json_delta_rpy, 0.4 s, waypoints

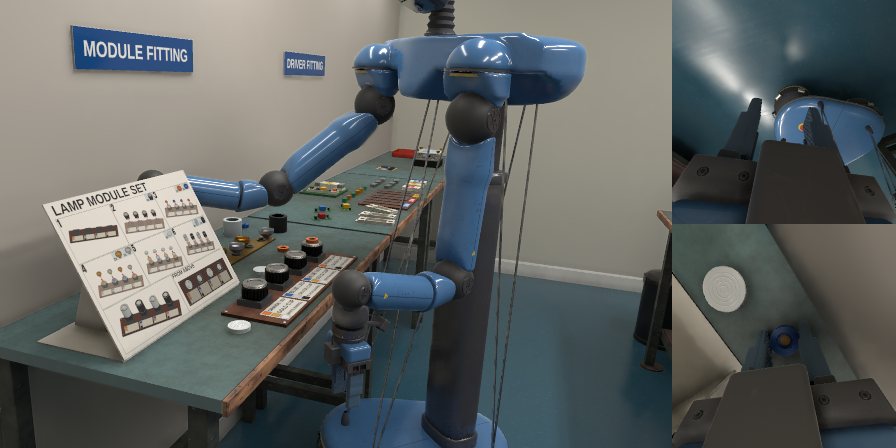R 756 -201 820, 32 13 -94, 39 -92 0, 33. L 402 309 695, 0 0 -100, 3 -100 0, 49. Base. Camera 883 1217 1314, -42 -87 -25, -90 43 4

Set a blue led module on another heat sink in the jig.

{"right": {"position": {"x": -10.4, "y": 7.0, "z": 155.4}, "rotation": {"roll": 4.3, "pitch": -10.7, "yaw": 2.0}, "grip": 0.25}, "left": {"rotation": {"roll": 0.0, "pitch": 0.1, "yaw": 0.0}}, "base": {"forward": -0.1, "left": 0.0, "turn_left": 0.0}}
